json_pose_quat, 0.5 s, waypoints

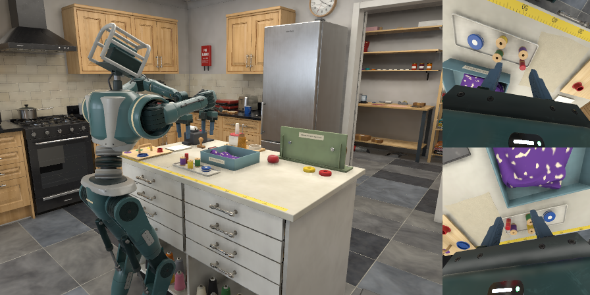R 564 -10 180, -8 0 -100, -1 -100 1, 55. L 405 11 179, 6 0 -100, -9 100 0, 55. Base. Camera -676 -1271 512, 71 66 -23, 68 -73 0
{"right": {"position": [0.564, -0.010, 0.180], "rotation": [0.002, 0.999, -0.005, -0.041], "gripper": 0.055}, "left": {"position": [0.405, 0.011, 0.179], "rotation": [0.030, -0.045, 0.999, -0.001], "gripper": 0.055}, "base": [0.000, 0.000, 0.000]}

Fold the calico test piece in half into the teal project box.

{"right": {"position": [0.551, 0.022, 0.160], "rotation": [0.003, 0.988, -0.150, -0.037]}, "left": {"position": [0.415, 0.156, 0.159], "rotation": [0.014, -0.310, 0.950, -0.003]}}
